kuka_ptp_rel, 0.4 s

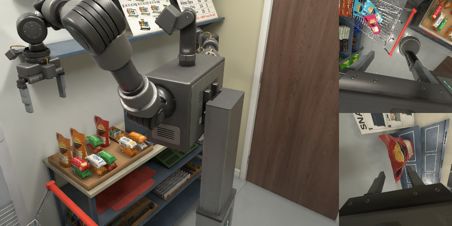R joints 106 76 -107 40 -69 13 -21, 466 -818 1186, 40 -8 -91, -89 18 -41, 60. L joints 11 143 13 118 -81 57 125, 296 447 1475, 0 0 -100, 0 -100 0, 110. Torso joints 929. Base. Camera -387 957 1822, 42 -79 -45, -88 -47 0

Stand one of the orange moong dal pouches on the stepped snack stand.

R: PTP_REL {A1 -1.40, A2 6.92, A3 4.92, A4 25.65, A5 2.27, A6 -9.35, A7 10.44}
L: PTP_REL {A1 -0.12, A2 0.08, A3 0.14, A4 -0.01, A5 0.07, A6 0.05, A7 0.15}
